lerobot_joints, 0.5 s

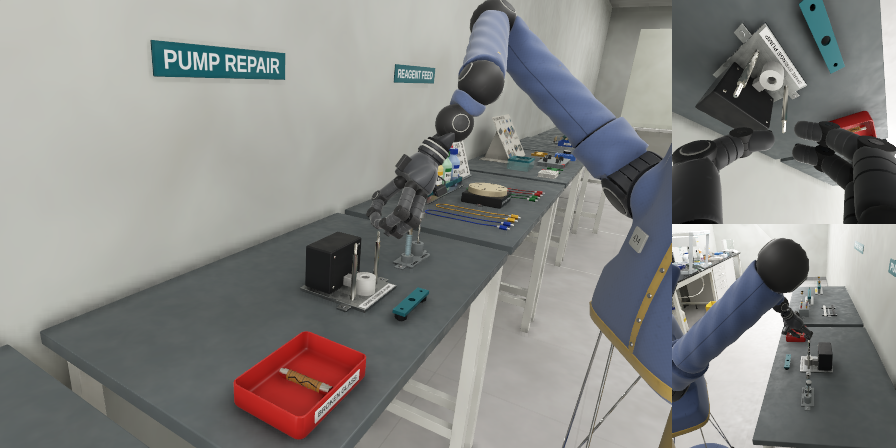R joints 139 29 -119 129 -53 -3 76, 697 -15 990, 53 22 -82, -39 92 -1, 21, tips 0 -23 159, 15 21 160, -15 21 160. Torso joints 465. Camera 715 891 1289, 7 -95 -31, -99 -9 4
{"j1.pos": 139.4, "j2.pos": 28.7, "j3.pos": -118.9, "j4.pos": 129.0, "j5.pos": -52.6, "j6.pos": -3.1, "j7.pos": 76.0, "grip.pos": 14, "thumb_x.pos": 0.0, "thumb_y.pos": -22.6, "thumb_z.pos": 159.1, "index_x.pos": 15.2, "index_y.pos": 21.1, "index_z.pos": 160.1, "middle_x.pos": -15.2, "middle_y.pos": 21.3, "middle_z.pos": 160.2, "t1.pos": 464.9}

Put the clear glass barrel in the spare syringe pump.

{"j1.pos": 145.3, "j2.pos": 41.0, "j3.pos": -123.7, "j4.pos": 133.5, "j5.pos": -55.3, "j6.pos": 6.2, "j7.pos": 47.4, "grip.pos": 14, "thumb_x.pos": 0.0, "thumb_y.pos": -22.6, "thumb_z.pos": 159.2, "index_x.pos": 15.2, "index_y.pos": 21.4, "index_z.pos": 160.3, "middle_x.pos": -15.2, "middle_y.pos": 21.2, "middle_z.pos": 160.3, "t1.pos": 464.6}
